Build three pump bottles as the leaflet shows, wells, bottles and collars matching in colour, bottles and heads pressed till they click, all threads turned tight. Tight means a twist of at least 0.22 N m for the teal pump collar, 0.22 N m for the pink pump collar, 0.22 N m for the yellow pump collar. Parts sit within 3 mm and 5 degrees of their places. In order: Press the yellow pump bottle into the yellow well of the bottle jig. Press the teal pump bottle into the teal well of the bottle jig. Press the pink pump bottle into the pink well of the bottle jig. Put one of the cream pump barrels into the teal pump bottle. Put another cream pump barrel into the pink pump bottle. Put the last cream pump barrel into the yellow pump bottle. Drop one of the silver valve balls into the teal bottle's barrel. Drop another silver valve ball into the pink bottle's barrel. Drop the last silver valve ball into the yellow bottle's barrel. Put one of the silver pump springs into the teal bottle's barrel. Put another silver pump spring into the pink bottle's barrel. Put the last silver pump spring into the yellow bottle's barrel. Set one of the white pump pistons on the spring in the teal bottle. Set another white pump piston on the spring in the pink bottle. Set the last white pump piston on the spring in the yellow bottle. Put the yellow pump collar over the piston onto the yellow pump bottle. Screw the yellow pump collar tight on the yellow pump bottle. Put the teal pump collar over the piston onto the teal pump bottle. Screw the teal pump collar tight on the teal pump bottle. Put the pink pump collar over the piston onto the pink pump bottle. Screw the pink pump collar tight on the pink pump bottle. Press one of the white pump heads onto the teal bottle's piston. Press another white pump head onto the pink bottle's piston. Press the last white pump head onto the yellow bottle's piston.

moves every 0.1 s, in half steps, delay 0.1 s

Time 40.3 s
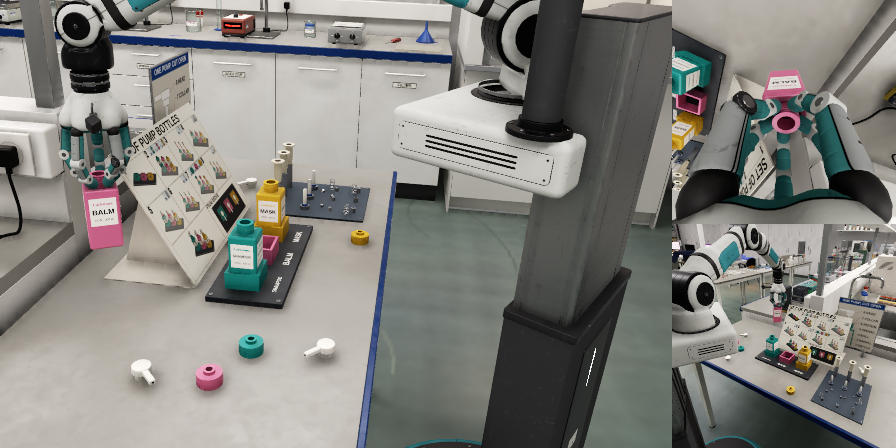C525 R399594497498600498418500557025t500481646i520493646m513518646r488516646l483495645e494494503

R537404524497514501500
R554426538497514501500
R573458551497514501500t500527481r526471469l535507472
R582490558498516499500
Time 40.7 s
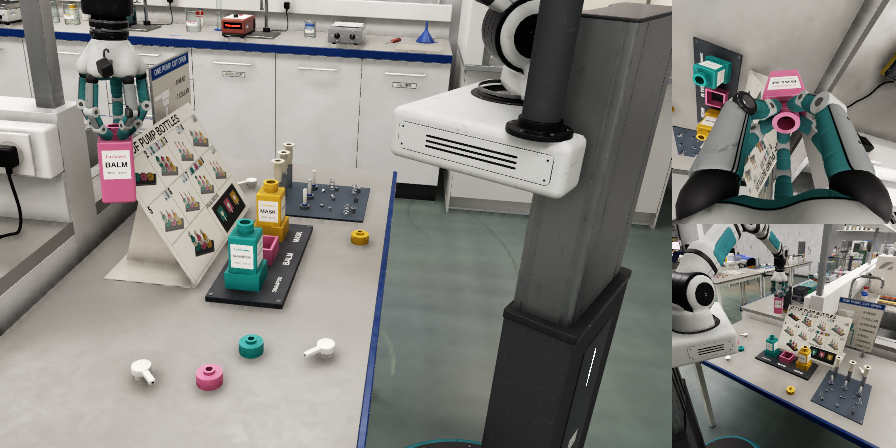C525 R406577502497600496424500566025t500481646i520493646m513518646r488516646l483495645e504478507

R583516561498516499500
R581532560497514501500
R581540557497514501500i464518468m475467467
R580544554499514502500
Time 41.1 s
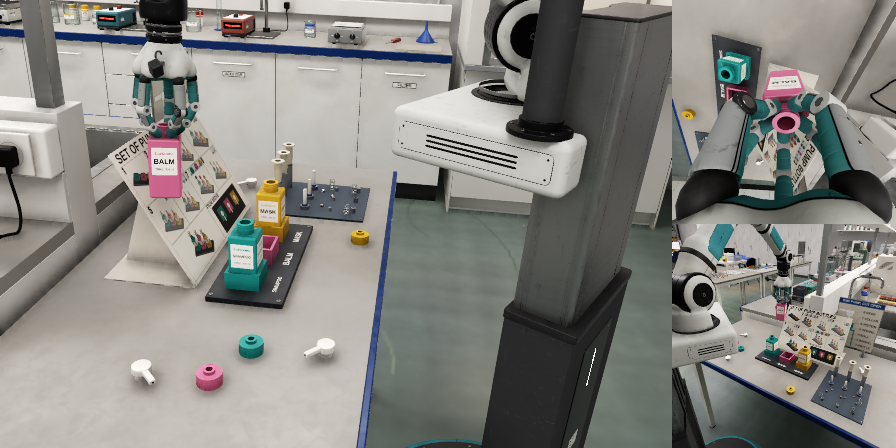C525 R424580515496600495433501574025t500481645i520493646m513518646r488516646l483495645e515466512

R580546554499514502500
R579546556497516501500
R579546556497516501500i463517468r527471468l536507472
R577548555499514502500
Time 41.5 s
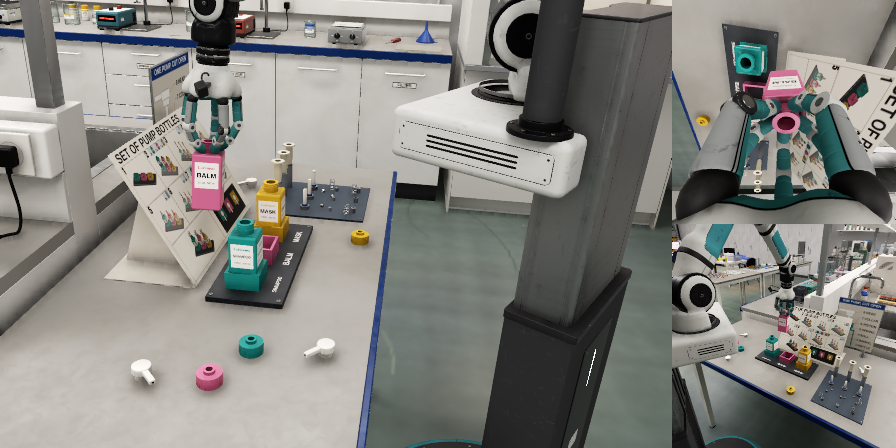C525 R443592529494600493443502582025t500481645i520493646m512518646r488516646l483495645e521461518

R576552552499514502500
R573556551499514502500
R566562547500514500500
R552564535500514500500
